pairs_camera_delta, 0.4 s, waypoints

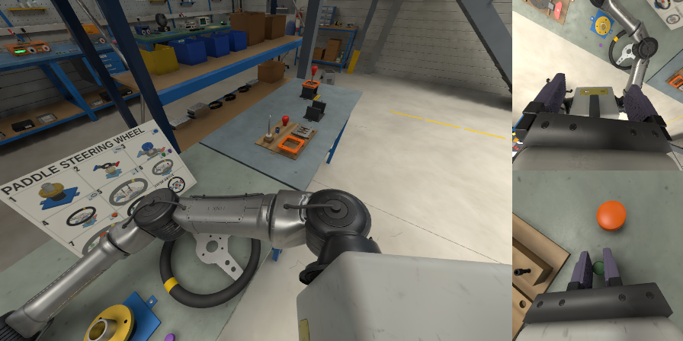R -570 407 381, -68 58 46, -14 -71 68, 20. L -283 27 -45, -3 66 75, 26 -72 64, 94. Base. Head -85 46. Camera 584, 0 -69 -72

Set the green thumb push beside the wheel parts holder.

R: position x=+1 y=+2 z=+2 grip=+15 | L: position x=+0 y=+0 z=+0 | base forward=-1 left=+0 turn_left=+0.0
